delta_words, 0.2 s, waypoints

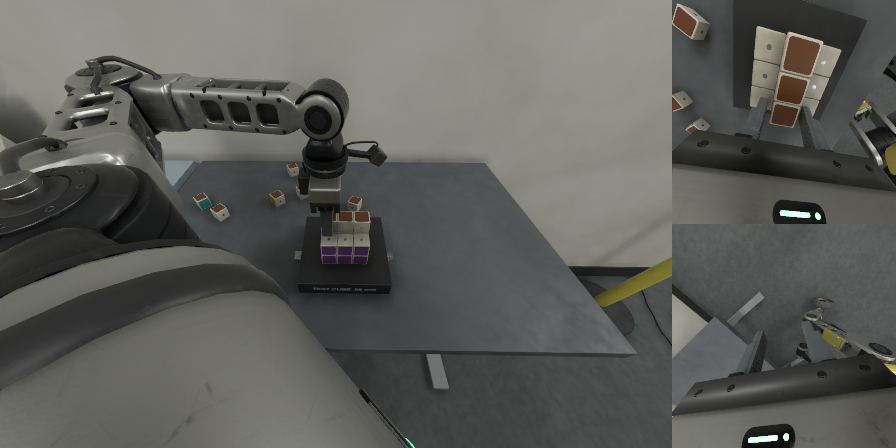R 441 235 -103, 0 100 0, -43 0 -90, 51. L -16 322 310, 0 100 0, -2 0 -100, 44. Base. Head 46 47. Camera 1246, 0 73 68, 100 0 0

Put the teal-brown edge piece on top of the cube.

R right 0 L left 2 up 26 away 1 cw 1 B500500500
